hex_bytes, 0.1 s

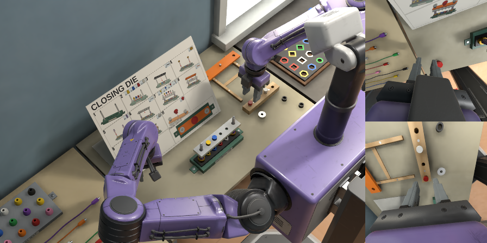R 201 1411 1119, 0 100 0, 69 0 -73, 36. L -138 1364 784, 0 100 0, 97 0 24, 26. Base. Camera 1496, -2 81 58, 100 2 0

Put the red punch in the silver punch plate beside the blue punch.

8057FE8368008008009CB800800800800800800B8A800800800
